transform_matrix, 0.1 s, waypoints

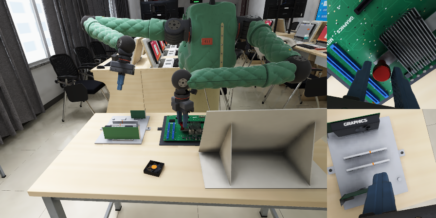R 516 -551 1010, 32 -23 -92, -14 -97 19, 0. L 642 -256 865, 0 0 -100, 87 50 0, 31. Base. Camera 1452 -335 1325, -90 -1 -43, 2 100 -5
right matrix: 0.936 -0.135 0.324 0.516 -0.061 -0.972 -0.228 -0.551 0.346 0.194 -0.918 1.010; gripper: 0.000
left matrix: -0.496 0.868 0.000 0.642 0.868 0.496 0.003 -0.256 0.003 0.001 -1.000 0.865; gripper: 0.031
base: 0.000 0.000 0.000

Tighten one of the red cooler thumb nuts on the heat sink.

right matrix: 0.936 -0.135 0.324 0.516 -0.061 -0.972 -0.229 -0.551 0.346 0.194 -0.918 1.010
left matrix: -0.850 0.526 -0.002 0.642 0.526 0.850 0.003 -0.256 0.004 0.002 -1.000 0.865
